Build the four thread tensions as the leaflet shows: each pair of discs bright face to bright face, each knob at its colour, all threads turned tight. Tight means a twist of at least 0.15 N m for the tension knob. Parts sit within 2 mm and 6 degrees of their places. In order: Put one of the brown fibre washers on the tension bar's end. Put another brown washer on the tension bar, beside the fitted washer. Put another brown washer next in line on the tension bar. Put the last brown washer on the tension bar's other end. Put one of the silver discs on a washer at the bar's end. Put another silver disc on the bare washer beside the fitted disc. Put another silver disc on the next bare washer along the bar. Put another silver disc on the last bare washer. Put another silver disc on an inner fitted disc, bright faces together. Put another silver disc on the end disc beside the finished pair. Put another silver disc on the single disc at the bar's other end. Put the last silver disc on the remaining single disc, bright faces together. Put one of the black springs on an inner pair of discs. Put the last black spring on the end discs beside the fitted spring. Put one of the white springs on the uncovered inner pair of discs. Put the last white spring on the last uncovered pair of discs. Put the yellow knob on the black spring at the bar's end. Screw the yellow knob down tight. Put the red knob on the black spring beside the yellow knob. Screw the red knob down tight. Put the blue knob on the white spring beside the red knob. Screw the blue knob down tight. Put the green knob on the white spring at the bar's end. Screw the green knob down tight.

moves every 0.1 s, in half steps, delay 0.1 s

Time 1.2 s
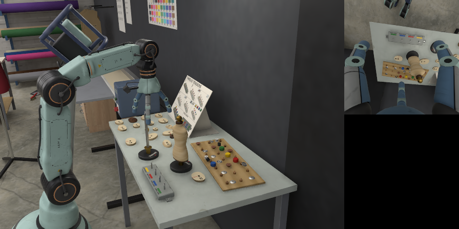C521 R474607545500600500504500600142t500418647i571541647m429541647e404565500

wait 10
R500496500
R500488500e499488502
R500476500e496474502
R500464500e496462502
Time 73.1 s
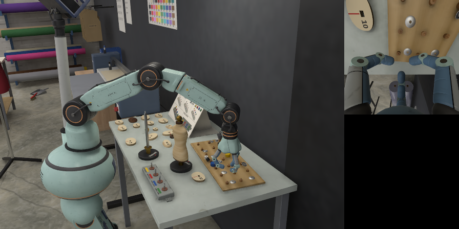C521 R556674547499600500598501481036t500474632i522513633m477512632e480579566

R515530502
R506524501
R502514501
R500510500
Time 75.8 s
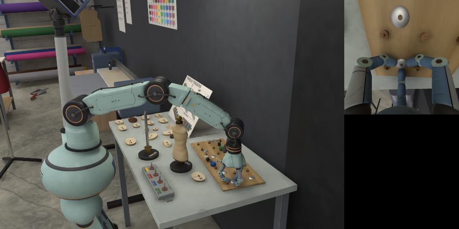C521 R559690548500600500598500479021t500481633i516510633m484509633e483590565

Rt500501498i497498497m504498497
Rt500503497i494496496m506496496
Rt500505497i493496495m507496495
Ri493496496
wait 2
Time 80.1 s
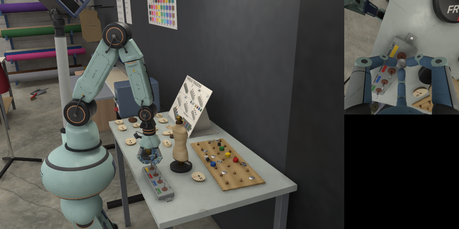C521 R469680577500600500594500535021t500481632i516509632m485509632e445535581

R500506500
R500506500
R500504500
hold
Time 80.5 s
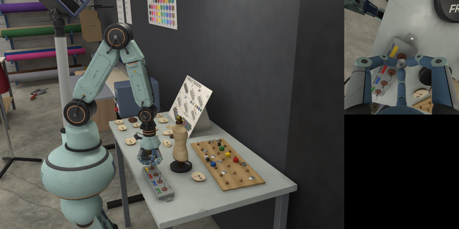C521 R469681577500600500594500535021t500481632i516509632m485509632e446535581

R500502500
hold
hold
R499504502
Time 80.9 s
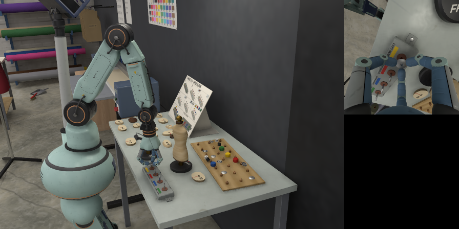C521 R469681577500600500594500535021t500481632i516509632m485509632e446536581

R499508502
R500510500
R500508500
R500506500
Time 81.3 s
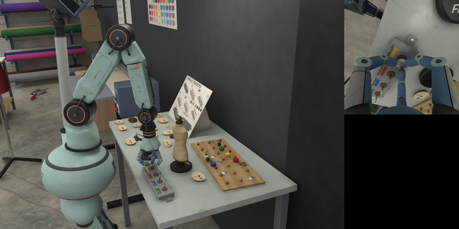C521 R469683577500600500594500535021t500481632i516509632m485509632e448537581

Rm506495496
hold
hold
R500506500
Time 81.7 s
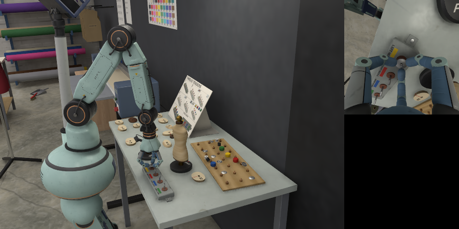C521 R469684577500600500594500535021t500481632i516509632m485508632e448537581

R500514500
R500516500
R500510500
R500506500
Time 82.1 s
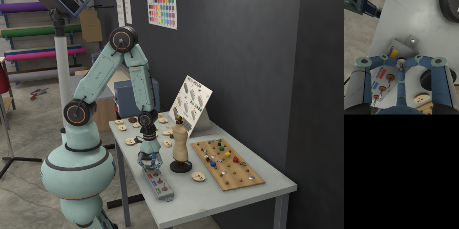C521 R469686577500600500594500535021t500481632i516509632m485508632e451539581

R500504500
hold
hold
Rt500504498i495497497m505497496
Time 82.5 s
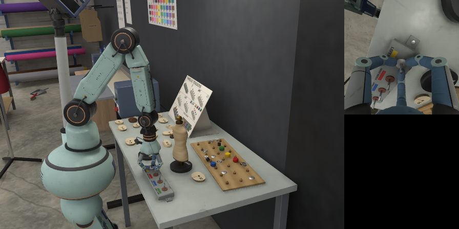C521 R469687577500600500594500535021t500481632i516509632m485508632e452540581

Rt500501499i498499499m502499499
Rt500499500i501501500m499501500
Rt500497500i503502500m497502500
Rt500494500i505503500m495503500
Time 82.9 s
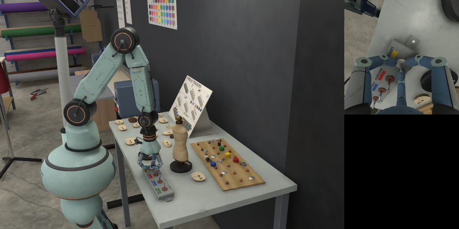C521 R469687577500600500594500535023t500479632i517510632m484509632e452540581

Ri505503500m494504500
hold
hold
hold
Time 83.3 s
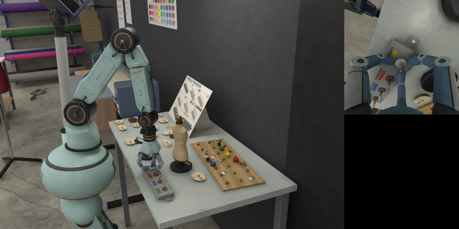C521 R469687577500600500594500535035t500474632i522512632m478513632e452540581

hold
R500498500
R500486500
R500472500
R501460498
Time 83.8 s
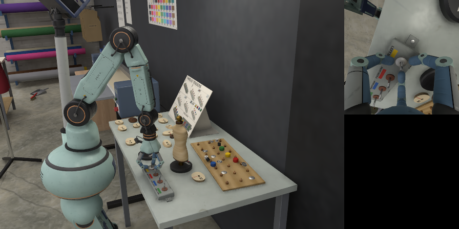C521 R469683577500600500594500535035t500474632i522513632m478513632e449537581

R504456493
R514458480
R528462463
R544460442
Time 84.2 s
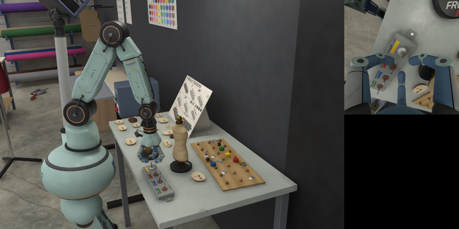C521 R472674573500600500594500535035t500474632i522513632m478513632e440532580

R553460427
R560464419
R563472421
R567480430500502500500
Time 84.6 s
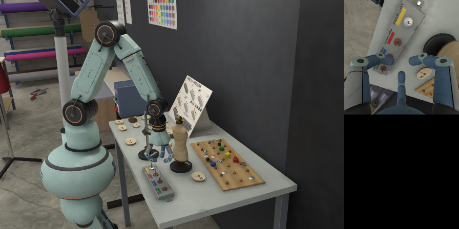C521 R485667557500600500594500535035t500474632i522513632m478513632e440532573

R571490444
R581498458498502499500
R595502471
R608502483498504499500
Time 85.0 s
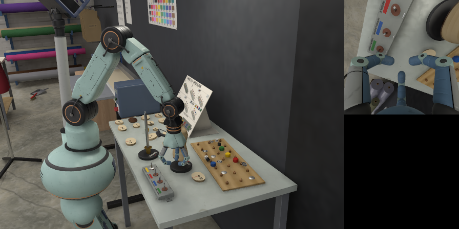C521 R502665547500600500594500534035t500474632i522513632m478513632e449539568

R615502492
R606504500498502499500
R597504511498502499500
R585510528501502498500
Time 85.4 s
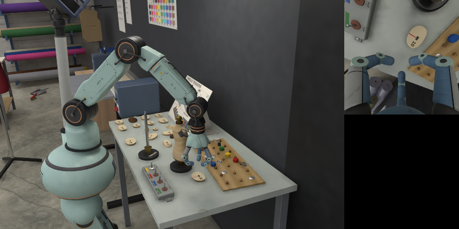C521 R526666547499600500595501532035t500474632i522513632m478513632e461550567

R578518542501502498500
R575528554
R575536563
R565538560
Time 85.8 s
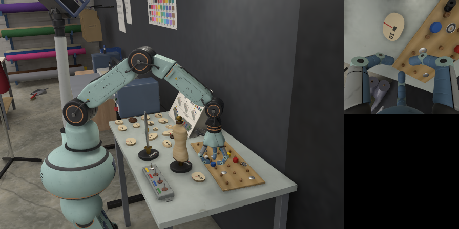C521 R543671559499600500595501531035t500474632i522513632m478513632e472562572

R553534548
R539532536
R527530525
R513524514
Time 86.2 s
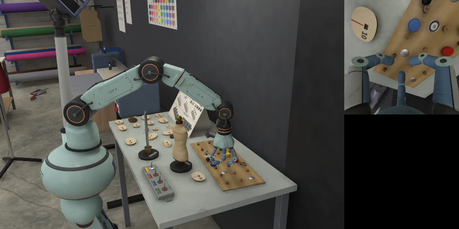C521 R552679568499600500595501531035t500474632i522513632m478513632e478572576

R504518505
R500510500
R500506500
hold
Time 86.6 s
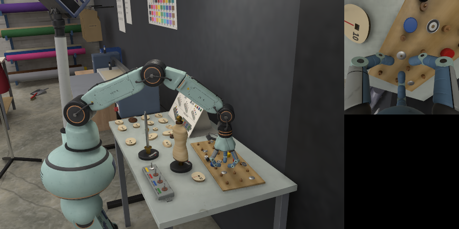C521 R552681568500600500595500531035t500474632i522513632m478513632e479574576

hold
hold
R500512500
R500524500
R500532500
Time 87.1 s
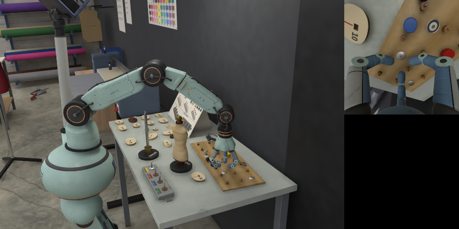C521 R552683568500600500595500531035t500474632i522513632m478513632e480575576

R499532502
R499528502
R500520500
R500514500
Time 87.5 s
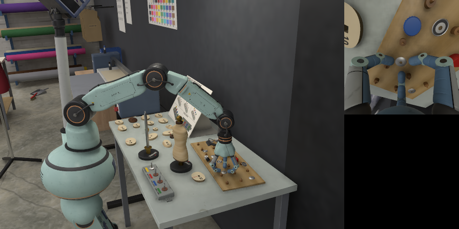C521 R552689568500600500595500531035t500474632i522513632m478513632e481579576

R500508500
R500504500
Ri501501501
Rm499501501
hold
Rt500505501i497498501m503498501
hold
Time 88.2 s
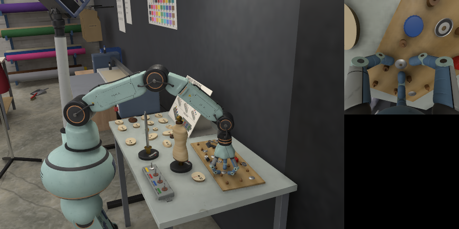C521 R552690568500600500595500531035t500474632i522513632m478513632e481579576

Ri496498500m504498500
Rt500503500i496498500m504498500
Rt500503500i496498500m504498500
Ri496498500m504498500
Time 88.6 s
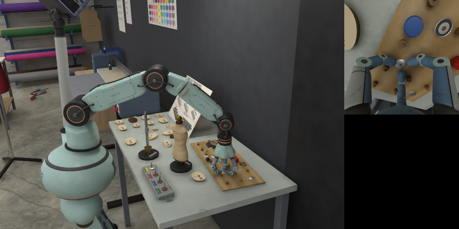C521 R552690568500600500595500531023t500481632i517510632m483510632e481579576

Rt500503500i496498500m504498500
Rt500503500i496498500m504498500
Rt500500499i498499499m502499499
Rt500502498i496497497m504497497
Rt500504497i493496495m507496495
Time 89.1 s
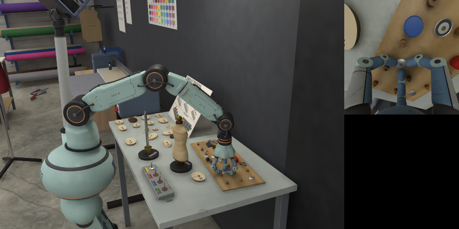C521 R552690568500600500595500531020t500481632i515509632m484509632e481579576

hold
Rt500505497
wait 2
R500494500
R500484500
R500472500
R498464499
